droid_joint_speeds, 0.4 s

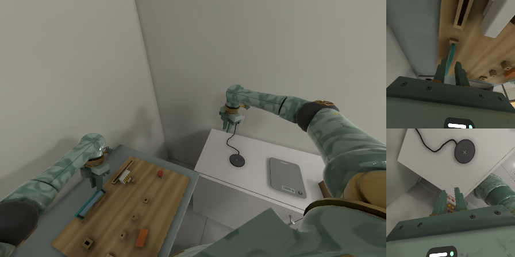R joints 74 55 -81 72 112 -98 132, 509 -422 1050, 1 0 -100, -100 -9 -1, 20. L joints 62 12 -63 40 93 -127 24, 513 249 956, -29 30 -91, -71 -70 0, 22. Torso joints 482. Base. Camera 104 -35 1527, 68 -31 -67, -41 -91 0

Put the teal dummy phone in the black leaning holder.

[0.00, 0.00, 0.00, 0.00, 0.00, 0.00, 0.00, 0.82, -0.08, -0.02, -0.03, -0.13, -0.16, 0.23, -0.18, 0.80, 0.000, 0.000, 0.000, 0.000]
